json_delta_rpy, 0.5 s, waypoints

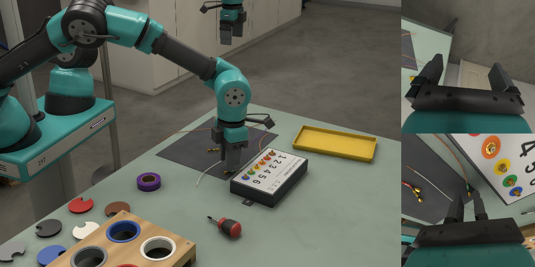R 747 -87 47, -2 -2 -100, 74 -68 0, 22. L 534 441 201, 0 0 -100, 0 100 0, 94. Camera 1147 -1067 684, -39 79 -47, 90 43 -2

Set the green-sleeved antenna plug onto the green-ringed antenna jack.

{"right": {"position": {"x": 0.9, "y": 0.0, "z": -37.9}, "rotation": {"roll": -0.1, "pitch": 0.4, "yaw": -0.4}}}
